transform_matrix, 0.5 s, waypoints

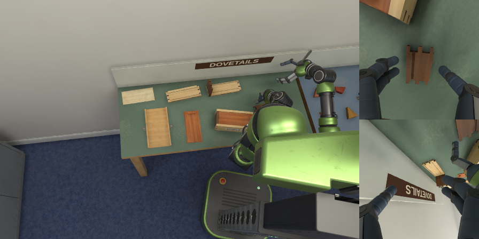R 643 20 1033, 11 69 -72, -99 14 -2, 83, tips 0 -51 146, 12 50 147, -12 50 147. L 491 64 889, 0 0 -100, 92 39 0, 73, tips 0 45 146, 12 -45 147, -12 -44 147. Base. Camera -206 460 2256, 36 3 -93, 18 -98 3
right matrix: -0.086 -0.990 0.114 0.643 -0.712 0.141 0.688 0.020 -0.697 -0.022 -0.717 1.033; gripper: 0.083; thumb: 0.000 -0.051 0.146; index: 0.012 0.050 0.147; middle: -0.012 0.050 0.147
left matrix: -0.391 0.920 0.000 0.491 0.920 0.391 -0.001 0.064 -0.001 0.000 -1.000 0.889; gripper: 0.073; thumb: 0.000 0.045 0.146; index: 0.012 -0.045 0.147; middle: -0.012 -0.044 0.147
base: 0.000 0.000 0.000

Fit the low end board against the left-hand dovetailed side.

right matrix: -0.086 -0.990 0.114 0.644 -0.712 0.141 0.688 0.020 -0.697 -0.022 -0.717 1.033; gripper: 0.084
left matrix: -0.391 0.920 0.000 0.493 0.920 0.391 -0.001 0.063 -0.001 0.000 -1.000 0.857; gripper: 0.050; thumb: 0.000 0.034 0.146; index: 0.012 -0.033 0.147; middle: -0.012 -0.032 0.147
